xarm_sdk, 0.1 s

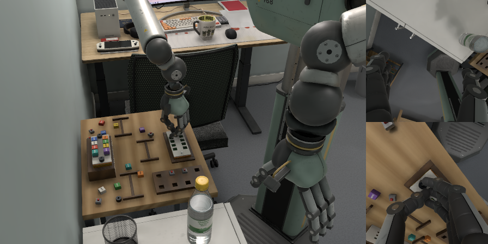R 313 -229 858, 0 0 -100, -40 92 0, 0, tips 0 -3 142, 23 1 145, 0 9 148, -23 1 145. L 484 310 1094, 0 0 -100, 0 -100 0, 126, tips 0 76 145, 23 -74 147, 0 -74 147, -23 -74 147. Camera 935 525 1629, -53 -60 -60, -76 65 1
right.set_servo_cartesian([313.4, -229.2, 857.5, 179.8, 0.0, -156.3])
right.set_gripper_position(0)
right.move_thumb(0.0, -3.0, 142.3)
right.move_index(23.0, 1.0, 144.5)
right.move_middle(0.0, 8.6, 148.2)
right.move_ring(-23.0, 0.8, 144.7)
left.set_servo_cartesian([484.5, 309.9, 1094.2, 179.9, 0.1, 0.0])
left.set_gripper_position(850)
left.move_thumb(0.0, 75.7, 144.9)
left.move_index(23.0, -74.1, 146.5)
left.move_middle(0.0, -74.1, 146.5)
left.move_ring(-23.0, -74.1, 146.5)

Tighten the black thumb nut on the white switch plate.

right.set_servo_cartesian([311.3, -237.0, 856.0, 180.2, -0.4, -178.1])
right.move_thumb(0.0, -3.0, 142.8)
right.move_index(23.0, 1.5, 145.5)
right.move_middle(0.0, 0.1, 145.2)
right.move_ring(-23.0, 1.8, 145.7)
left.set_servo_cartesian([484.3, 309.3, 1094.4, 179.9, 0.1, 0.0])
